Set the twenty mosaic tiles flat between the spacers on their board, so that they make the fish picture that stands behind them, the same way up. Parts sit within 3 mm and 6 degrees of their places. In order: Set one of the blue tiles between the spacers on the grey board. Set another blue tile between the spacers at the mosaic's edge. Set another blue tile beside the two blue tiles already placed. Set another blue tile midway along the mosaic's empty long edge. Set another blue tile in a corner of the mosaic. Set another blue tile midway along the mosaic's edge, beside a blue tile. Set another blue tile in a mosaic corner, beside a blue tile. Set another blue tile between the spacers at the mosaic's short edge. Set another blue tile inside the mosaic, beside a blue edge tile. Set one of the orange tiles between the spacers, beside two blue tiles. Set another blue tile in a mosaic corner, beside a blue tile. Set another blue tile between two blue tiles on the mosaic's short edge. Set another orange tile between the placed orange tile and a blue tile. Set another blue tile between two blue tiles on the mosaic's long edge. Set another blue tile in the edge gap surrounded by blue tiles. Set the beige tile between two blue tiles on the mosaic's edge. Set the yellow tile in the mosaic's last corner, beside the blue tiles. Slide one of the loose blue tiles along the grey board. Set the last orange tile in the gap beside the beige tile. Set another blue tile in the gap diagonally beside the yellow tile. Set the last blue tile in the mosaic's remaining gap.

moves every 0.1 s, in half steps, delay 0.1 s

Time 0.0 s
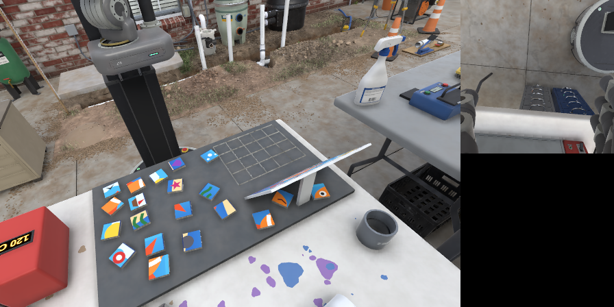C545 R266572392500600500587500548152t500408676i530590678m500590678r470590678e356472419

hold
Ri500503499r500503499
Ri500513494r500513494
Ri500520490r500520490
Ri500528483r500528483
Ri500521485r500521485
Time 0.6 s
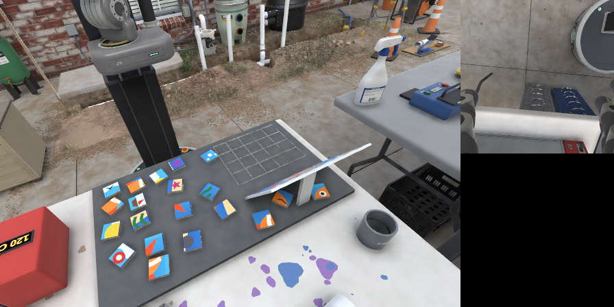C545 R266572392500600500587500548152t500408676i530606671m500590678r470606671e356472419

Ri500511491r500511491
Ri500505496r500505496
hold
Rt500501500i500507494m500499500r500507494
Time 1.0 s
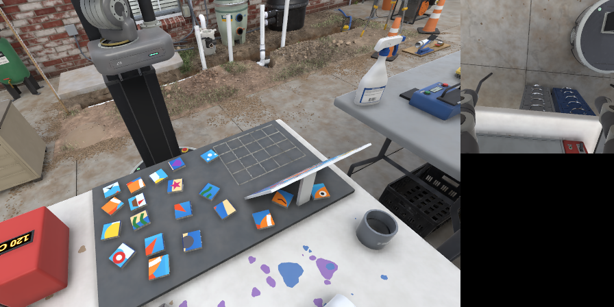C545 R266572392500600500587500548152t500407676i530619662m500590678r470619662e356472419

R511500498500498500500t500509500m500491500
R530502497498494501500t500512500m500488500
R553502492494490501500t500511499m500489499
R575504489492486500500t500509499m500490499
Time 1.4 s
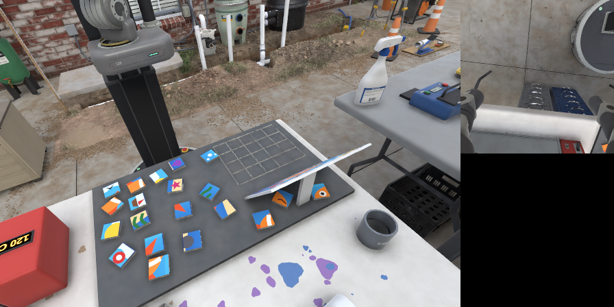C545 R270572391500600499586501551139t500417677i530624657m500579679r470624657e358470420

R594508486491482502500t500507500m500489500
R607512483491478502500t500507500m500488500
R613514482490476500500t500507500m500488500
R613516482490478498500t500507500m500488500
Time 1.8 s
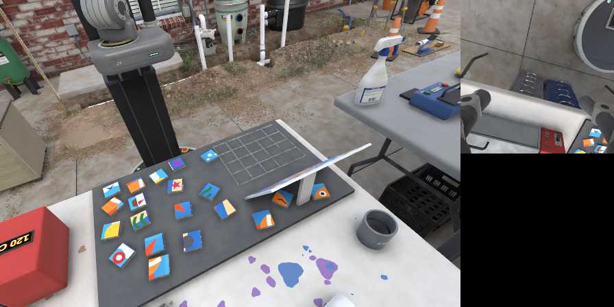C545 R292575388499600491577507563117t500426676i530625657m500566678r470625657e371461427

R611520482490478498500t500508500m500488500
R611522482490478498500t500508500m500488500
R611522484490478498500t500509499m500488497e523476551
R611524484488478497500t500509500m500488492
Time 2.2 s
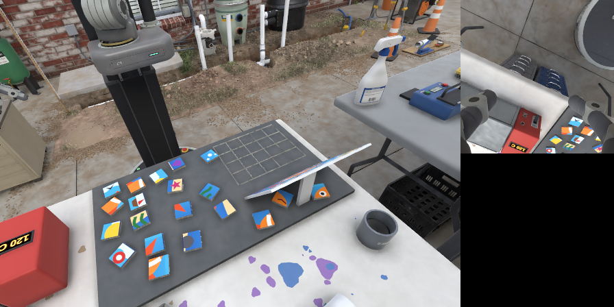C545 R321580383502598482563512576091t500435676i530625657m500549677r470625657e382452441

R611524484489478495500t500510500m500487486
R611526482491478496500t500510500m500495493
R609528481491478496500t500510500m500496493
R609528483489478493500t500509497m500498495
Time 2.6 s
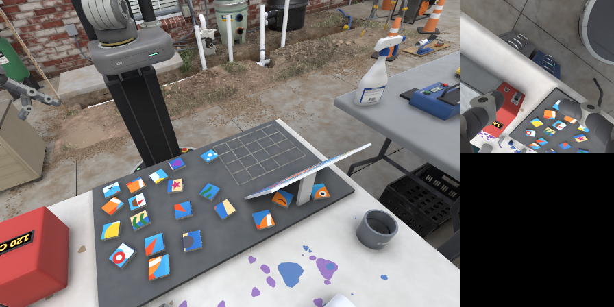C545 R343585379507597476551517584070t500445676i530625657m500538666r470625657e385449447

R607530483489478493500t500512490
R609530483489478493500t500512486
R609532483491478494500t500511491m500497499
R607532483491478494500t500508500i500497502m500490496r500497502
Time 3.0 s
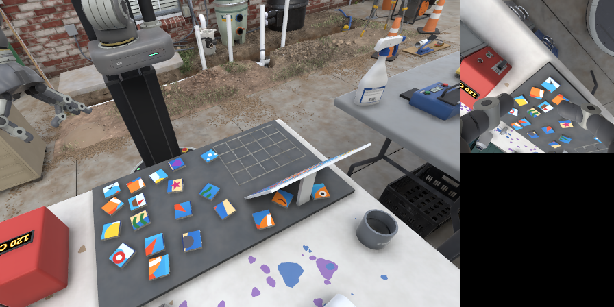C545 R370593375517594470535522591051t500461664i530625657m500535661r470625657e388449447

R608534481490478491500t500500498i500500499m500501500r500500499
R608534481490478491500t500500496i500501499m500501500r500501499
R607534483492478492500t500498495m500506502
R608536481492480492500t500498498m500503501
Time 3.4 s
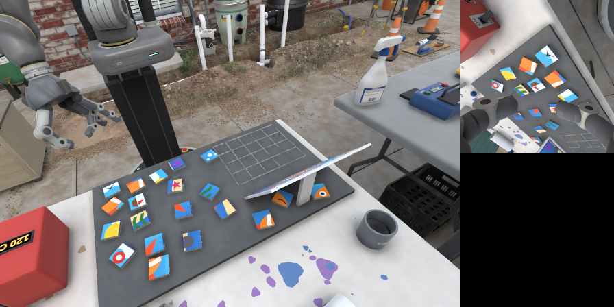C545 R392600372525591468523526594046t500464661i530625657m500533660r470625657e390451442

R597534480492482492500t500499499
R580528484494484492500
R559520487496488493500
R539512491497492495500
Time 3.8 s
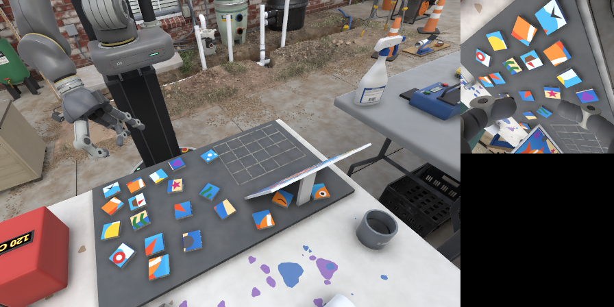C545 R412607369534589468512530595050t500462659i530625657m500535661r470625657e393455432

R522508495497494495500
R509502496499498498500
hold
hold
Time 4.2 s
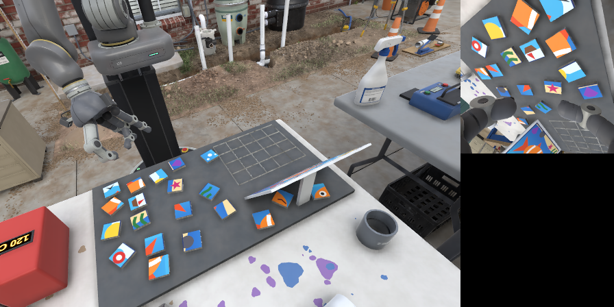C545 R416608367536587468509531595050t500463659i530625657m500535661r470625657e394457429

R500500500500498500500
R500504500497488503500
R502508500494478507500
R505510503493466511500e493506488
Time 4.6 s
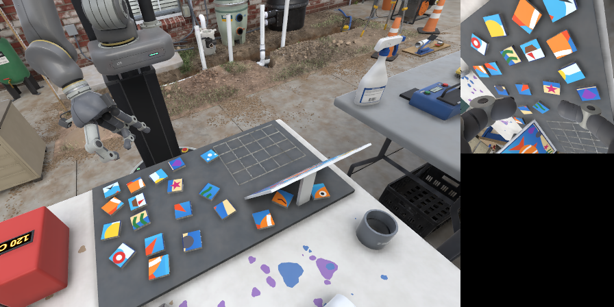C545 R416609368537588469503532595050t500463659i530625657m500535661r470625657e394457429

R507512504493456513500
R507516504488448514500
R511518505486442515500
R511518505486440515500
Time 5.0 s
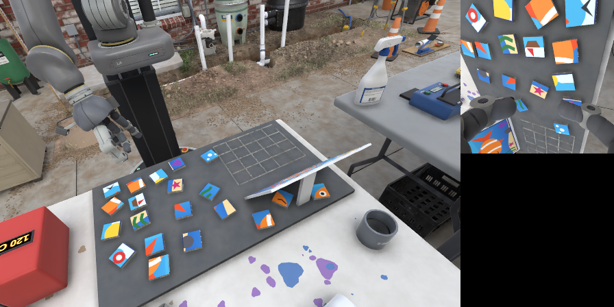C545 R418612369538589476466538586050t500463659i530625657m500535661r470625657e393459425

R509518504484440515500
R509518504484440515500
R509518504485438513500
R509518504485438513500
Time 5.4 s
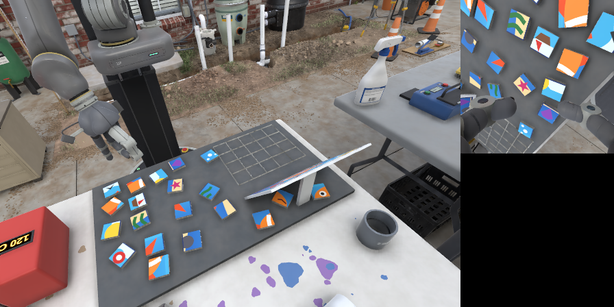C545 R421616370537591483426540554050t500463659i530625657m500535661r470625657e394462421

R509518504487440513500
R511516505487440513500
R511516505487438513500
R509516504487438513500
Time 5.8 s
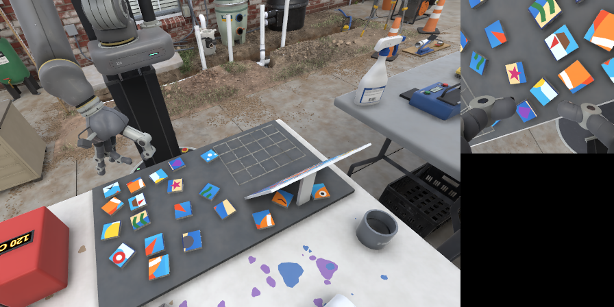C545 R423620371534593490407535509050t500463659i530625657m500535661r470625657e394465418

R510516502485440513500
R509516504487440513500
R509516504487438511500
R507514504487438511500
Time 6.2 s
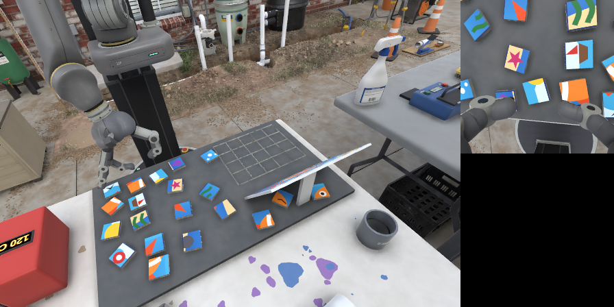C545 R425624372528596495414523454050t500463659i530625657m500535661r470625657e397468414

R507514504489438512500
R509514504489438512500
R509514504489438510500
R508514502489438510500
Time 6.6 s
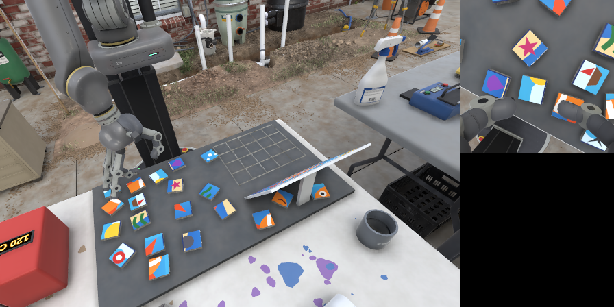C545 R426627373522598498440512421050t500463659i530625657m500535661r470625657e400469413

R508514502491438510500
R509514504491438510500
R507514504491436510500
R507512504491436510500
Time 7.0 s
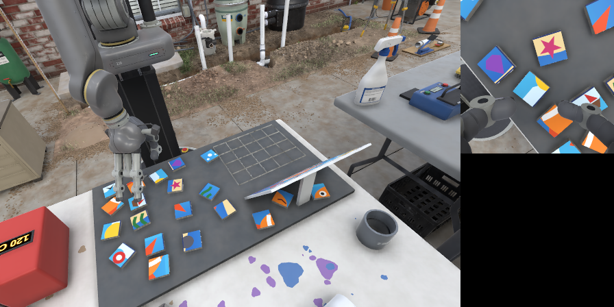C545 R428631374515599500485502401050t500463659i530625657m500535661r470625657e405471411

R507514504492438508500
R509514504494440509500
R507514504494442509500
R507512504492448508500
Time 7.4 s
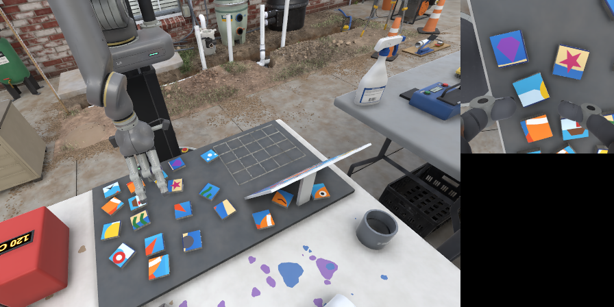C545 R430634374507600500539497408050t500463659i530625657m500535661r470625657e410474410

R505510505494456507500
R505508503496466507500
R504508501497474505500
R504504501498486501500
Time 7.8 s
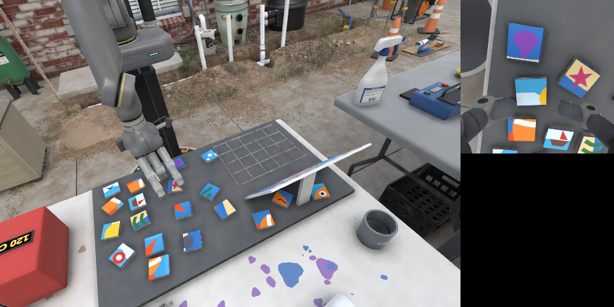C545 R431636375503600498562496422050t500463659i530625657m500535661r470625657e414475410

R500500502
hold
hold
R498514501
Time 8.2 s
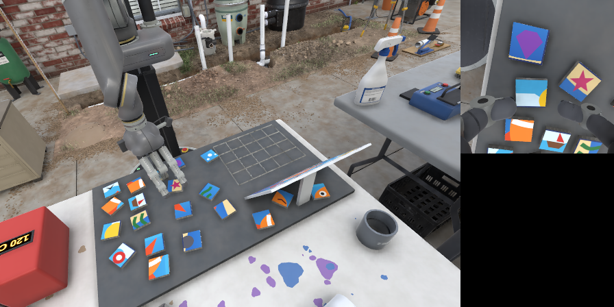C545 R431636375503600497565496424050t500463659i530625657m500535661r470625657e415475410

R495526505
R495528505
R495522505
R498512501
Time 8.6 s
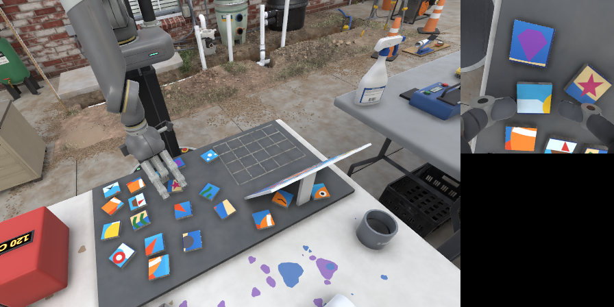C545 R430641376503600497565496424050t500463659i530625657m500535661r470625657e415478407

hold
R500500500
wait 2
R500504500
R500508500
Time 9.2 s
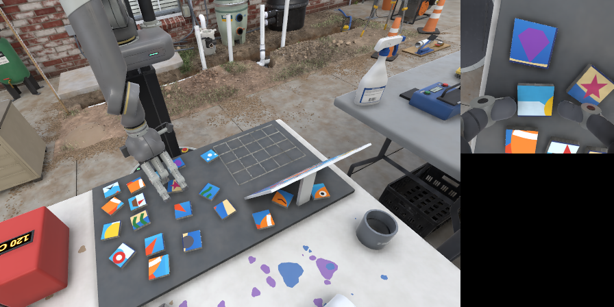C545 R430642376503600497565496424050t500463659i530625657m500535661r470625657e415479406

R500510500
R500510500
R500510500
R500510500
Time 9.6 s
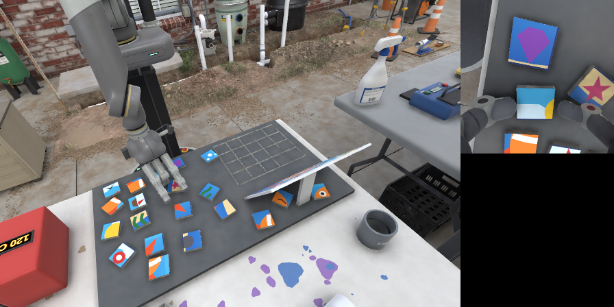C545 R430644376503600497565496424050t500463659i530625657m500535661r470625657e416481405

R500508500
R500500500
hold
hold
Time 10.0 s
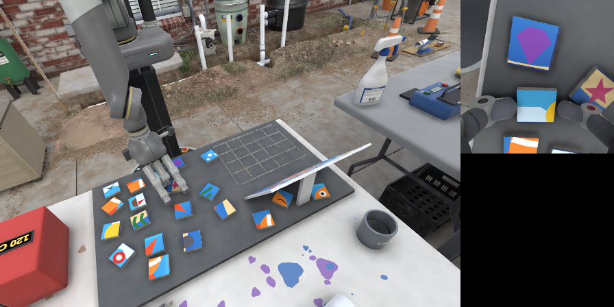C545 R430645376503600497565496424050t500463659i530625657m500535661r470625657e416482405

hold
Rt500499500
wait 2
R500498500t500499501
R500494500500498502500
R500494500
R500498502500500500500t500501500
hold
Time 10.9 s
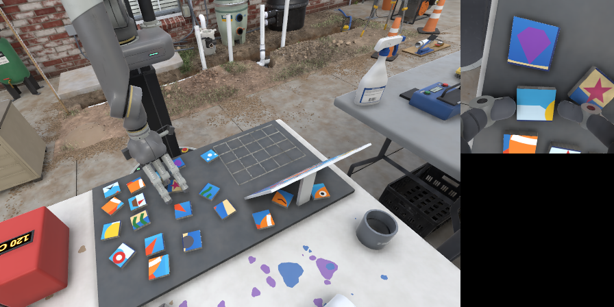C545 R430645376502600497565496424050t500462660i530625657m500535661r470625657e417481405

hold
Rt500501499m500499499
Rt500505498m500495499
hold
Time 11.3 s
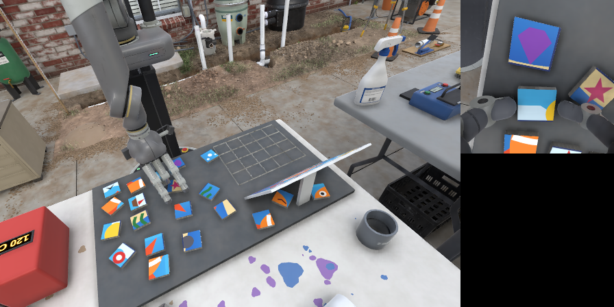C545 R430645376502600497565496424049t500463660i530625657m500535661r470625657e417481405

hold
Rm500494500
Rt500504500
Rt500504500i500499501m500498499r500499501
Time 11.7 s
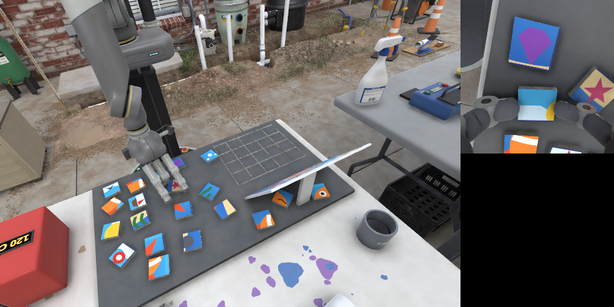C545 R430645376502600497565496424040t500467658i530625657m500529661r470625657e417481405

R500500500t500504499i500496504r500496504
Ri500495505r500495505
hold
hold
R500484500
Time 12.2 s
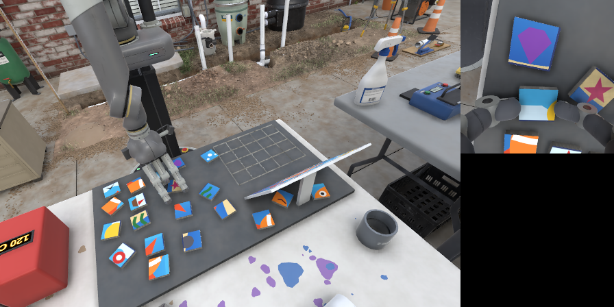C545 R430645376502600497565496424039t500468658i530619662m500531661r470619662e417481405

R502470500
R516470502500494500500
R534478504500486500500
R560482506500476500500
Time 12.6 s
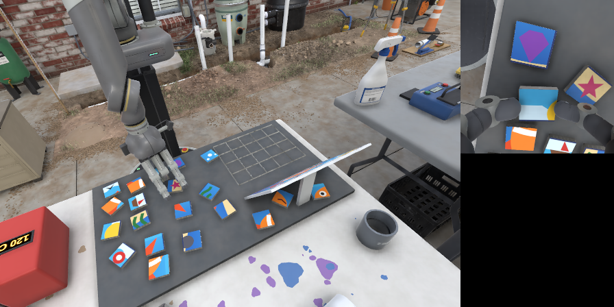C545 R431640377503600497567496426039t500468658i530618663m500531661r470618663e416477408

R584482510500470500500
R601484514500464502500
R612486515500460502500
R616490516502458500500
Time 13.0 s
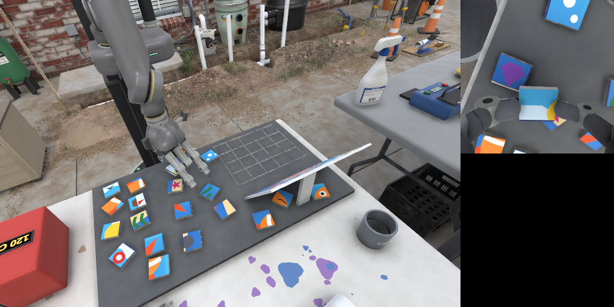C545 R449636379503600497582496442039t500468658i530618663m500531661r470618663e425476413

R616492516502458500500
R618496516500458500500
R618498516500460498500
R618500516500460498500
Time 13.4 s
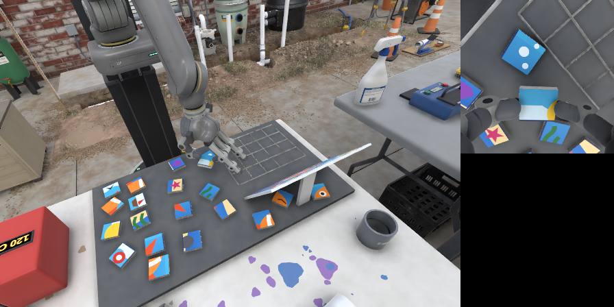C545 R475634382502600499596498472039t500468658i530618663m500531661r470618663e436480417

R614502513500458500500
R616504514498458500500
R618506516499458498500
R616510516500458498500
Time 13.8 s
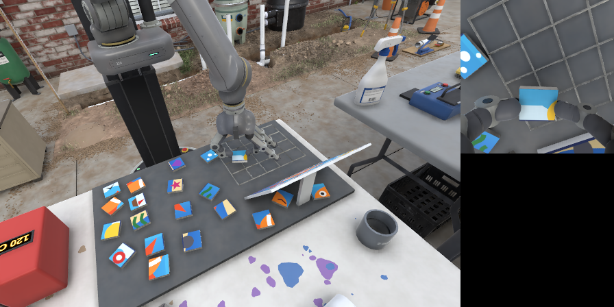C545 R501635386502600500600498504039t500468658i530618663m500531661r470618663e447488417

R612514515500460500500
R598516513498466500500
R578516511499472498500
R552514506500480498500
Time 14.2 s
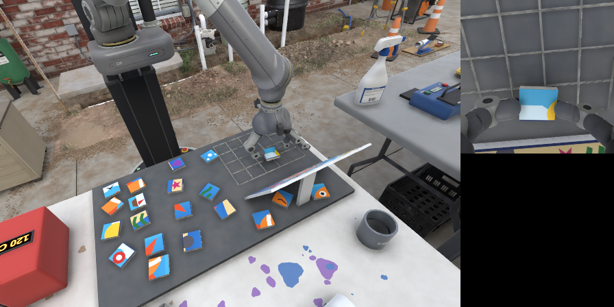C545 R527638390501600501593498537039t500468658i530618663m500531661r470618663e460505419

R533514502500488498500
R516508500499494498500
hold
hold
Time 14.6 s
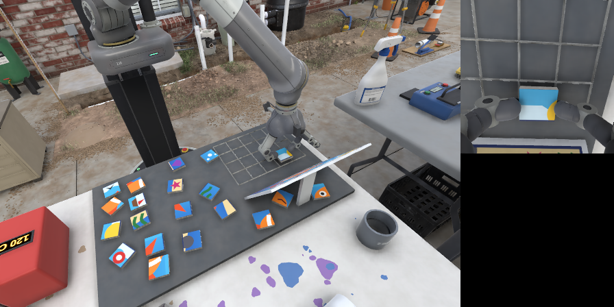C545 R534641390502600501589498545039t500468658i530618663m500531661r470618663e462509419

hold
R498504500500500498500
R496508499501498496500
R496512499
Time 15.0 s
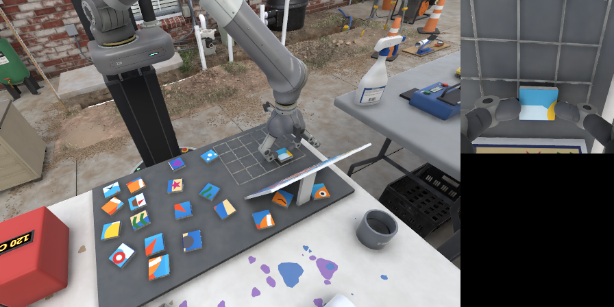C545 R534641390503600501589497545039t500468658i530618663m500531661r470618663e462509419

R498514500
R500512500
R500508500
hold
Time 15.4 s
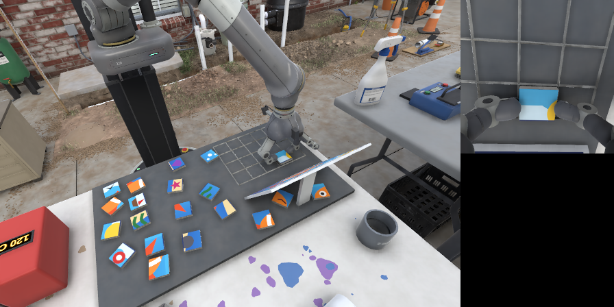C545 R533644390504600501589496545039t500468658i530618663m500531661r470618663e461510418

hold
hold
Rt500501500i500501499m500499500r500501499
Rt500501500i500501500m500499500r500501500
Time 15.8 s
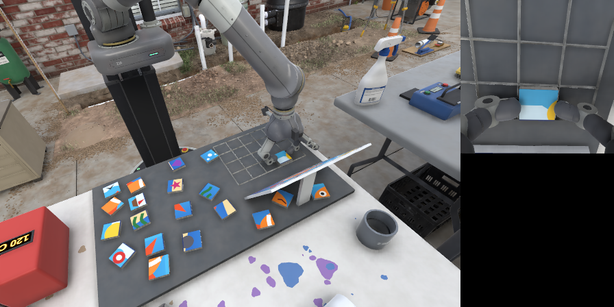C545 R533644390504600501589496545039t500468658i530618663m500531661r470618663e462510417

Rt500498500m500502500
Ri500501499r500501499
hold
Ri500504497r500504497
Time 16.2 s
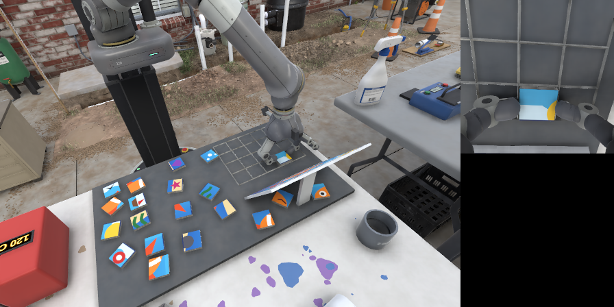C545 R533644390504600501589496545043t500467658i530618663m500533661r470618663e461510418

Rt500499500i500505496r500505496
Ri500505496m500499500r500505496
Ri500503497r500503497
hold
Ri500502498r500502498
R498492500t500496501i500504496m500504501r500504496
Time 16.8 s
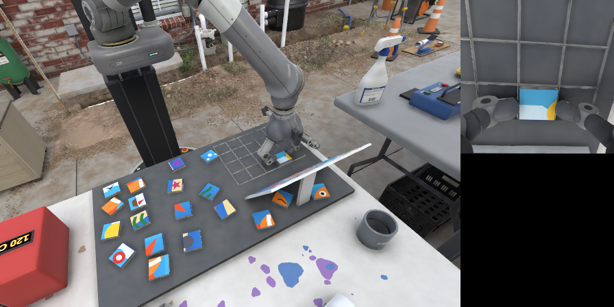C545 R533644390504600501589496545043t500466658i530621660m500532661r470621660e462510418

R498476500
R493470496502498500500t500497501m500503501
R478474489502494500500i500503497r500503497
R456480477500488500500
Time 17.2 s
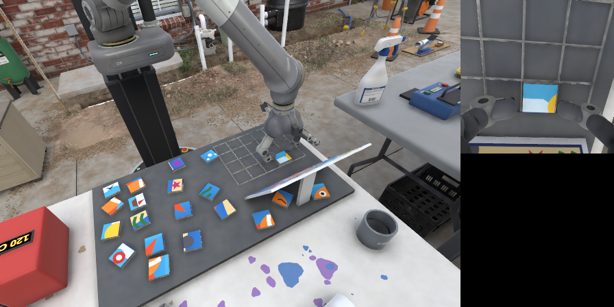C545 R531639389504600502588496547049t500463659i530621660m500535662r470621660e459506417

R434480466500482500500
R416482455500478500500i500503497r500503497
R400486447500476502500
R394492443501474502500
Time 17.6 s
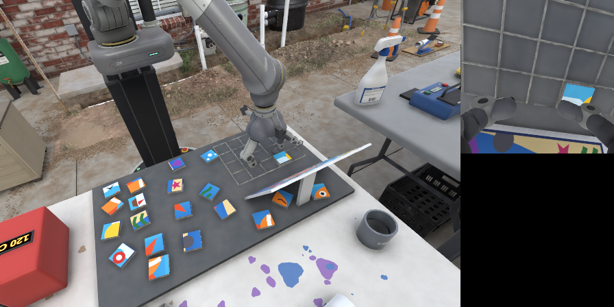C545 R516636381504600502581496559049t500463659i530620661m500535662r470620661e450500412

R392496443502472500500i500503497r500503497
R392500443500472500500
R394506443500472500500i500503497r500503497
R402510447500476502500i500503497r500503497
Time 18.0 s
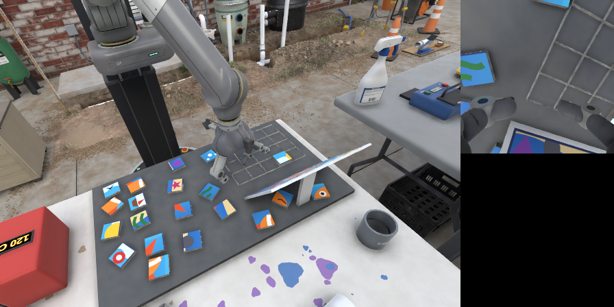C545 R492635368503600503566496575049t500463659i530618663m500535662r470618663e434495404

R418512455500480502500i500503497r500503497
R440514469500484500500
R460516480500488500500
R478512489
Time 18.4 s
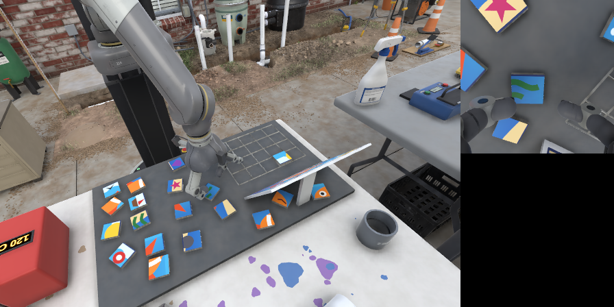C545 R475638359503600503553496585049t500463659i530616665m500535662r470616665e420496397

Ri500506495r500506495
R498500500500500502500
R500500500
Ri500505496r500505496
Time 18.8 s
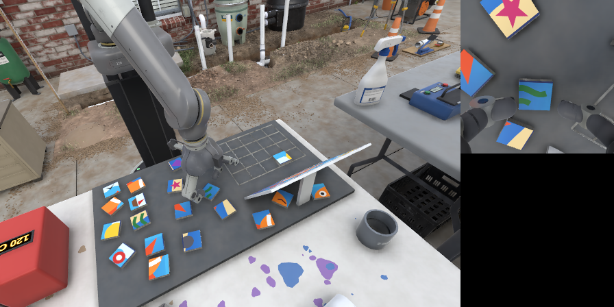C545 R474639358502600503552496585049t500463659i530618663m500535662r470618663e420496396

R500508500i500505496r500505496
R500520500i500505496r500505496
R500526500i500504496r500504496
R500522500
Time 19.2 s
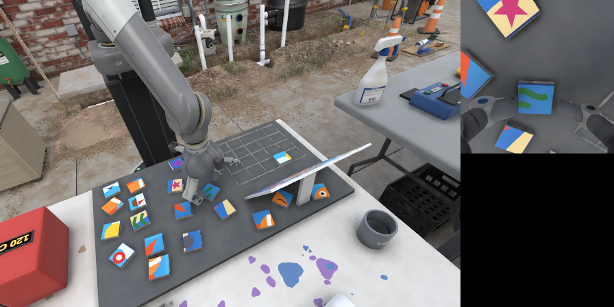C545 R474643358502600503552496585049t500463659i530623659m500535662r470623659e421499395

R500514502r500503497
hold
hold
Rr500504496
Rr500504496
